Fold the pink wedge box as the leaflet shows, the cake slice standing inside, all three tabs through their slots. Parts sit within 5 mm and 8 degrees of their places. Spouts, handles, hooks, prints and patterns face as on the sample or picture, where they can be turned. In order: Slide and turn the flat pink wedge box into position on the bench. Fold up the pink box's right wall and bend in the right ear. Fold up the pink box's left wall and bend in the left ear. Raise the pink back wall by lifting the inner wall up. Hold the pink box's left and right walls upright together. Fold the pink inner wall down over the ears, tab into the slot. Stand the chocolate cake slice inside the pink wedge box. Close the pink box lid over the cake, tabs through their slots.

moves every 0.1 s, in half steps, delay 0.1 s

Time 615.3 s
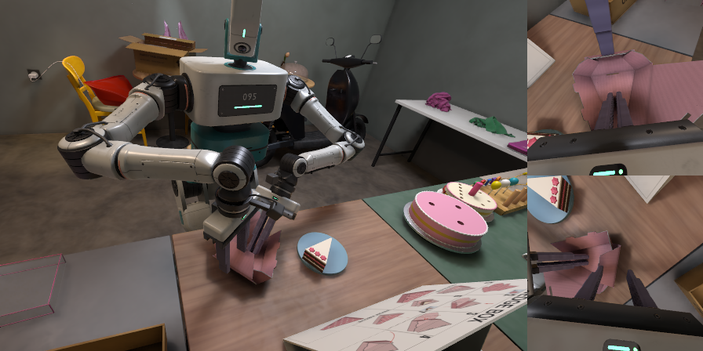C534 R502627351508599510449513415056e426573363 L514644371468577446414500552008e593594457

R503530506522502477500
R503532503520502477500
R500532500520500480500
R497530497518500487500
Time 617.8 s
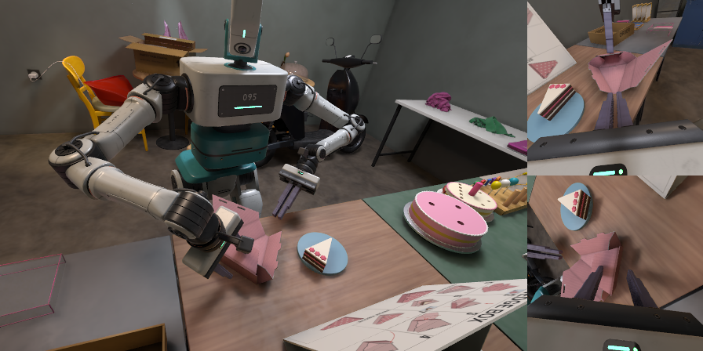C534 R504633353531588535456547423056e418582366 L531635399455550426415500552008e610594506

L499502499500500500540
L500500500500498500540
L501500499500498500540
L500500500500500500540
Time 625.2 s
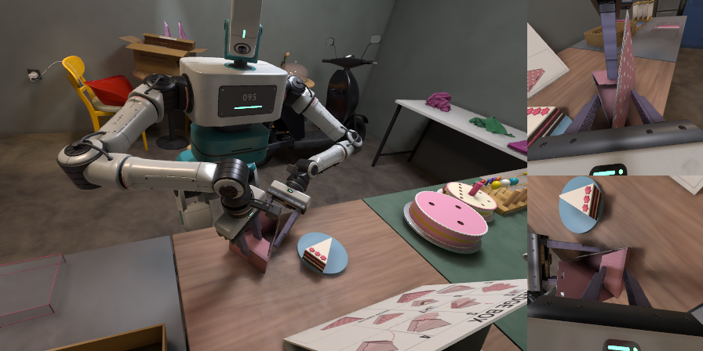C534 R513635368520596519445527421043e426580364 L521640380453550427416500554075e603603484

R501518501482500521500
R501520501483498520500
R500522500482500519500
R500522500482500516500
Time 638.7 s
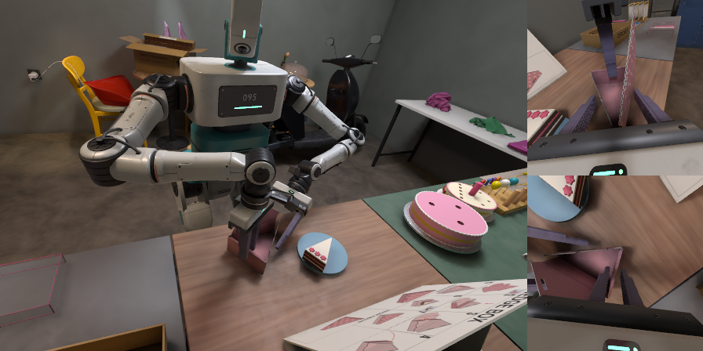C534 R510635364500600500456500410026e435575363 L521640380450550429418500558088e605600483

R501478501500464500500 L510500518500502500500
R503480503501466501500 L511500520
R503484503501466501500 L511500520
R504486504500466500500 L510500518
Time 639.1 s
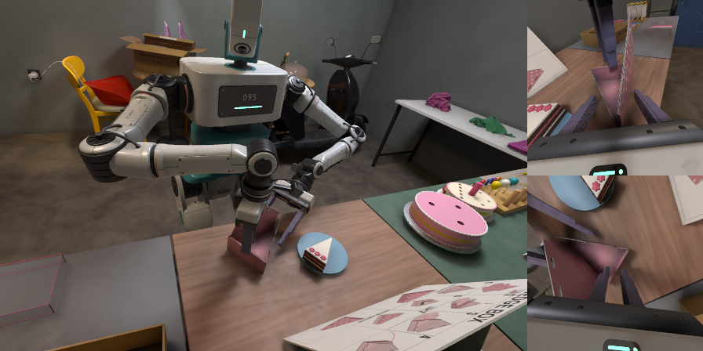C534 R510630364500600500482500402026e436572363 L524640384450550429419500558088e607598488

R506488508500464500500 L506500511e507488510
R509490511500464500500
R510494513500466500500 L500500500
R511498517500466500500
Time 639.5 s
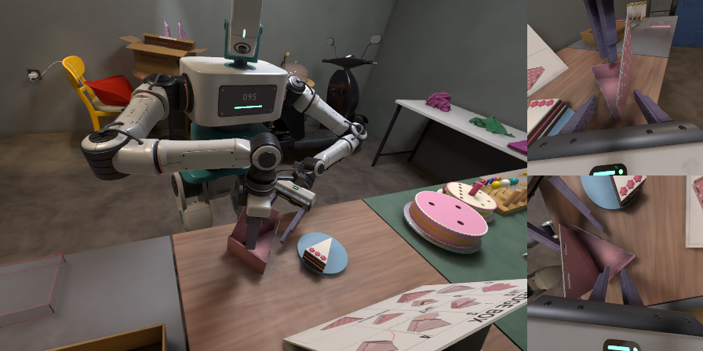C534 R512628366500600500506500400026e437571363 L524640385450550430419500558088e607597489

R511498517500466500500
R511500517500466500500
R513500518500466500500
R513502518500466500500
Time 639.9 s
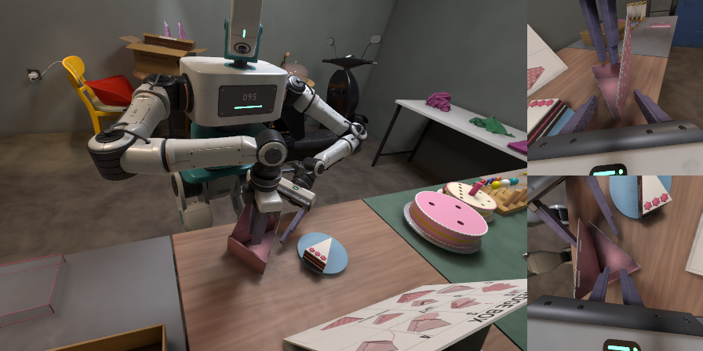C534 R515628370500600500535500406026e441571363 L524640385450550430419500558088e607597489

R511502517500464500500
R511504517500464500500
R511504517500466500500
R511504517500466500500
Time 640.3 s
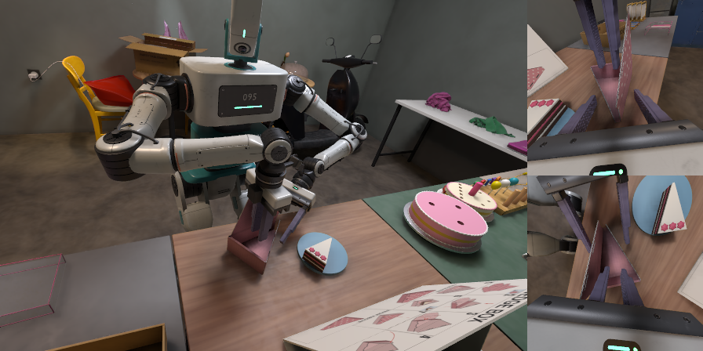C534 R517628373500600500557500418026e443571363 L524640385450550430419500558088e607597489

R511506517500466500500
R510508518500466500500
R509512517500470500500
R507518513501478499500
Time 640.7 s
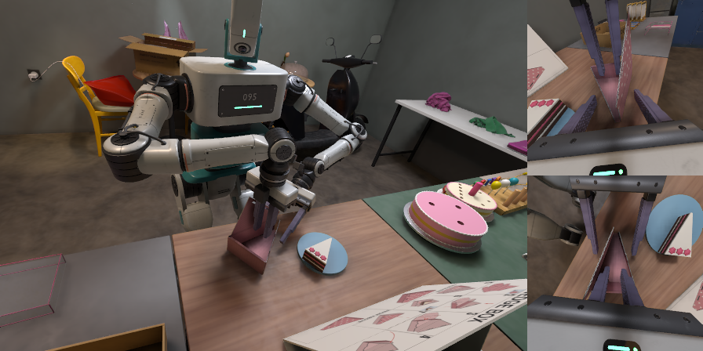C534 R520630378500600500578500437026e447572364 L524640385450550430419500558088e607597489

R503522508501488499500
R499526504500496500500
R499520501
hold
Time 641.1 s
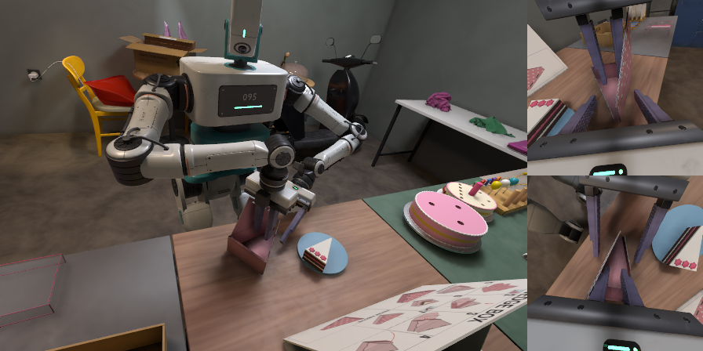C534 R520635379500600500581500442026e446574364 L524640385450550430419500558088e607597489

hold
hold
R500500500500500500526
hold
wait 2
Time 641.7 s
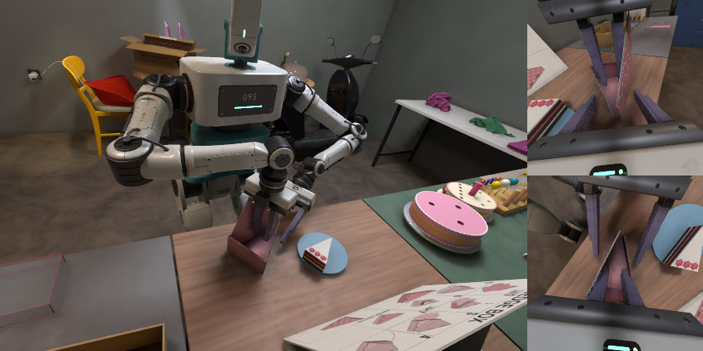C534 R520635379500600500581500442038e446574364 L524640385450550430419500558088e607597489

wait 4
R500500500500500500494
hold
hold
hold
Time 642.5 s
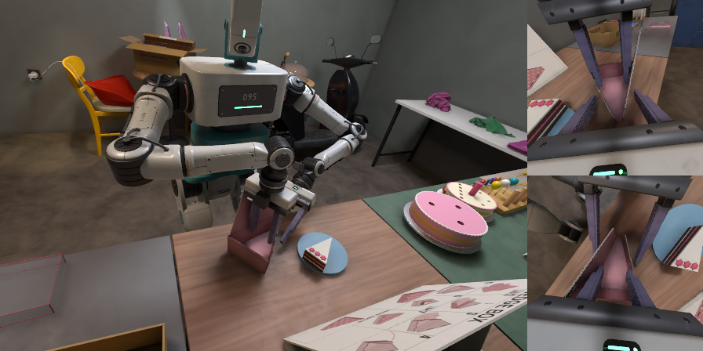C534 R520635379500600500581500442046e446574364 L524640385450550430419500558088e607597489

hold
hold
R500486497
R503462494
R521456490503502497500
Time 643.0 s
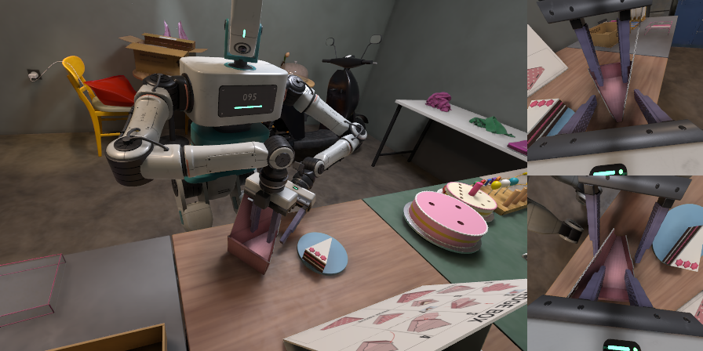C534 R520634379500600500581500442046e446574364 L524640385450550430419500558088e607597489

R555468487507504496500
R579482482507504496500
R589488484508504494500
R590494482508504491500
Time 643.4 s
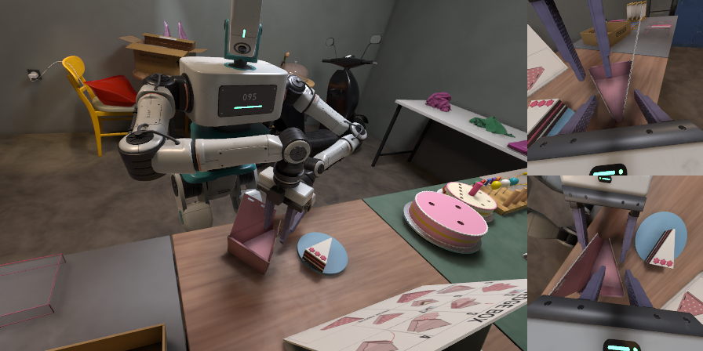C534 R530627376503600504580500440046e455570365 L524640385450550430419500558088e607597489

R592500481507506493500 L500500500
R588502482507506493500
R580504484506504491500
R565506485504504493500
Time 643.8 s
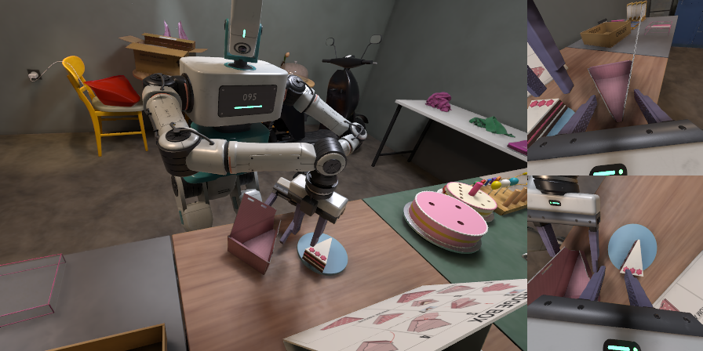C534 R552626371508599512577501437046e475569373 L525640385450550430419500558088e607597489

R544506490
R525502494500502497500
hold
R503500497500500497500
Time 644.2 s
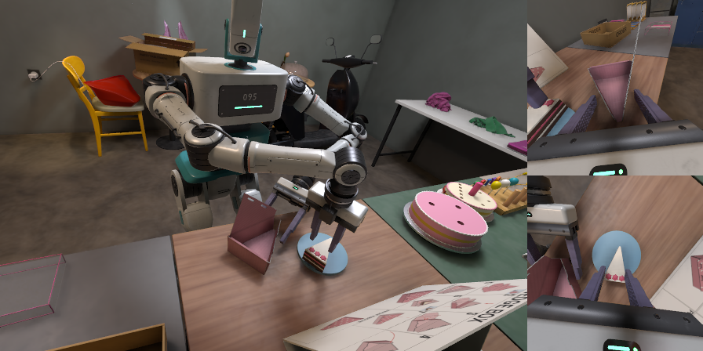C534 R561627370510599514576501435046e481568377 L524640385450550430419500558088e607597489

R501502499
R500502500
R499500501500500500516
hold
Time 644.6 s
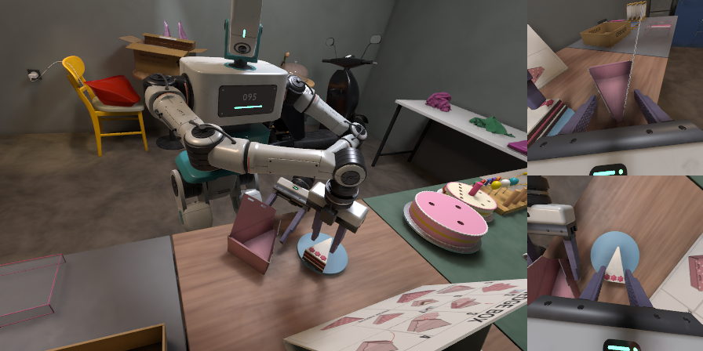C534 R561627369511598514576500435046e480569377 L524640385450550430419500558088e607597489

R500500500
hold
hold
hold
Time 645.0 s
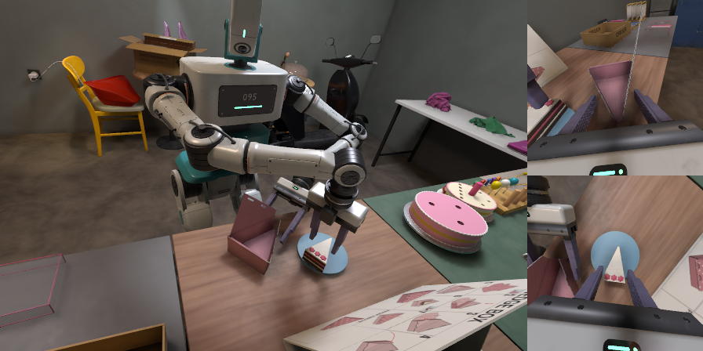C534 R561627369511598514576500435062e480569377 L524640385450550430419500558088e607597489

R500508500
R500520500
R503530500
R504536501
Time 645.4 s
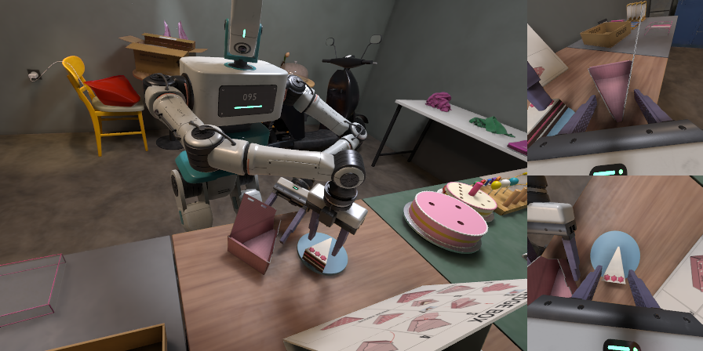C534 R561630369511598514576500435062e480571377 L524640385450550430419500558088e607597489

R504540504
R503538506
R503534506
R504530504
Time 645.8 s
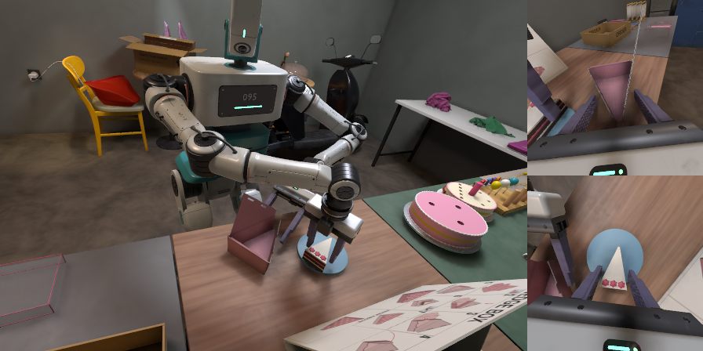C534 R562637370511598514576500435062e481574378 L524640385450550430419500558088e607597489

R503520503
hold
hold
hold
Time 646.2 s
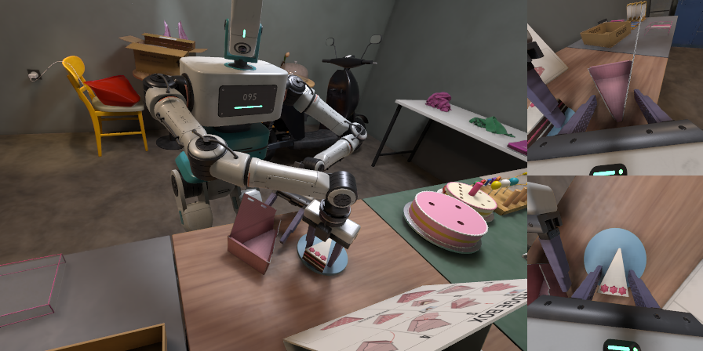C534 R562642371511598514576500435062e481576378 L524640385450550430419500558088e607597489

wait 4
R501498499500500500497
R501498499500500500496
R500500500
hold
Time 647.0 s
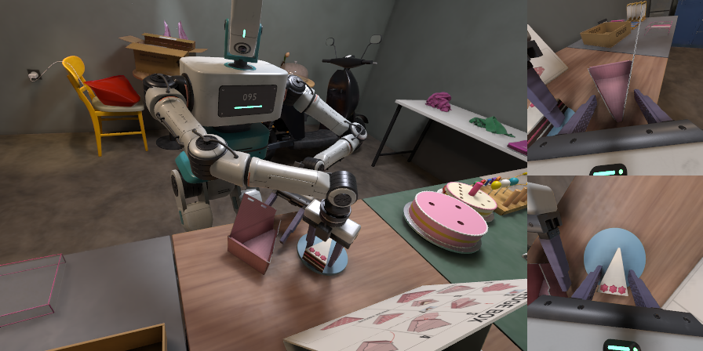C534 R562642371511598514576500435062e481576379 L524640385450550430419500558088e607597489

R500502500500500500497
hold
R500500500500500500497
hold
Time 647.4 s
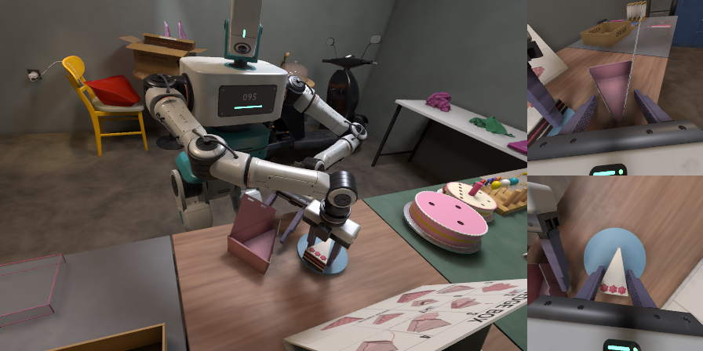C534 R562642371511598514576500435051e481576379 L524640385450550430419500558088e607597489

R500500500500500500497
hold
R500500500500500500497
hold
